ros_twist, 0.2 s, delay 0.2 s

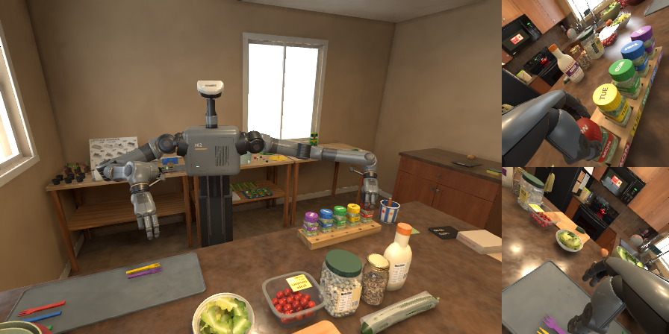R 520 -218 204, 1 1 -100, 94 35 1, 70, tips 17 3 124, 27 90 125, 6 90 125, -13 40 67. L 283 776 128, 1 -2 -100, -97 26 -1, 44, tips 23 -16 123, 26 -74 125, 6 -79 124, -14 -43 56. Base. Camera 1322 38 701, -94 12 -32, 13 99 1

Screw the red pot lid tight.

right_twist: {linear: {x: 0.000, y: 0.000, z: 0.000}, angular: {x: 0.00, y: 0.00, z: 0.00}}
right_gripper: {position: 0.070}
right_thumb: {thumb_x: 0.000, thumb_y: 0.000, thumb_z: 0.000}
right_index: {index_x: 0.000, index_y: 0.000, index_z: 0.000}
right_middle: {middle_x: 0.000, middle_y: 0.000, middle_z: 0.000}
right_ring: {ring_x: 0.000, ring_y: 0.000, ring_z: 0.000}
left_twist: {linear: {x: 0.000, y: 0.001, z: 0.002}, angular: {x: 0.00, y: 0.00, z: 0.00}}
left_gripper: {position: 0.026}
left_thumb: {thumb_x: 0.000, thumb_y: 0.000, thumb_z: 0.000}
left_index: {index_x: 0.000, index_y: 0.000, index_z: 0.000}
left_middle: {middle_x: 0.000, middle_y: 0.000, middle_z: 0.000}
left_ring: {ring_x: 0.000, ring_y: 0.000, ring_z: 0.000}
cmd_vel: {linear: {x: -0.001, y: 0.000}, angular: {z: 0.00}}
